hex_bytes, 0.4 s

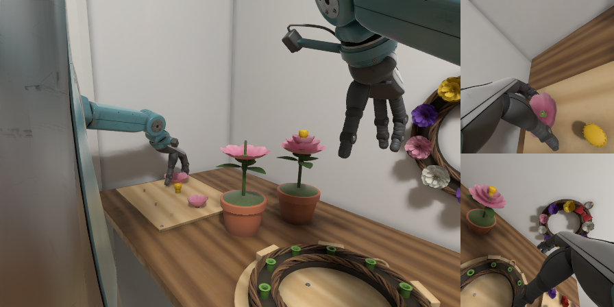R 210 82 416, 0 100 0, 82 0 57, 96, tips 15 -12 123, 21 106 124, 4 106 125. L -174 307 913, 0 100 0, -40 0 -92, 88, tips 15 5 124, 24 -97 126, 6 -98 125. Base. Camera 327, 1 23 97, 100 -3 0

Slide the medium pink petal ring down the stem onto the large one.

8008008008008008000008008008008008008008008008008008008008008008001C17FF8428027FF7B78117FF7BB801800800800
